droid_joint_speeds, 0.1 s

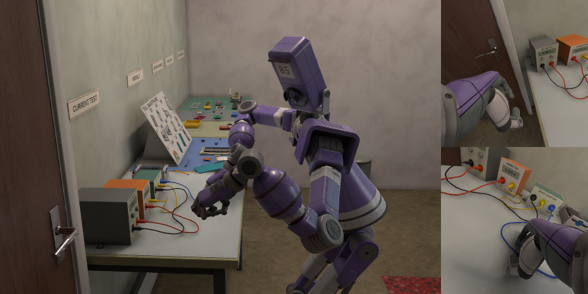R joints 116 52 -121 134 -150 62 -74, 423 -116 926, 0 18 -98, 100 -1 -1, 13, tips 17 27 106, 17 67 107, 6 43 74, -10 40 66. L joints 35 55 27 116 67 -99 27, 432 393 1101, 5 -28 -96, -98 -17 0, 12, tips 17 -28 107, 17 -66 107, 6 -44 74, -10 -40 66. Torso joints 464. Base. Camera 390 1533 1667, 1 -96 -29, -100 0 -2

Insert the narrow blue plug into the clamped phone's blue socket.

[0.15, 0.05, 0.06, 0.09, 0.20, 0.05, -0.09, 0.87, 0.000, 0.000, 0.000, 0.000, 0.000, 0.000, 0.000, 0.000, 0.000, 0.000, 0.000, 0.000, 0.00, 0.00, 0.00, 0.00, 0.00, 0.00, 0.00, 0.88, 0.000, 0.000, 0.000, 0.000, 0.000, 0.000, 0.000, 0.000, 0.000, 0.000, 0.000, 0.000, 0.000, 0.000, 0.000, 0.00]
